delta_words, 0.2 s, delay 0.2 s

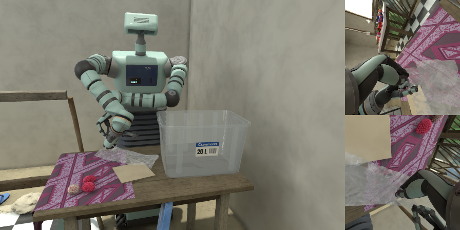R -276 421 1039, -7 58 81, -73 53 -44, 0, tips 13 34 106, 14 43 105, 6 38 53. L -311 375 1066, 31 89 -33, 73 0 68, 0, tips 11 -37 103, 18 -42 106, 3 -41 105. Camera 1109, 0 24 97, 100 -2 0

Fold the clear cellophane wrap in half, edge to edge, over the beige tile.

R right 0t501516494i503486494m500500500 L left 15 down 15 near 7 tipaway 0t502493497i499507497m500504498
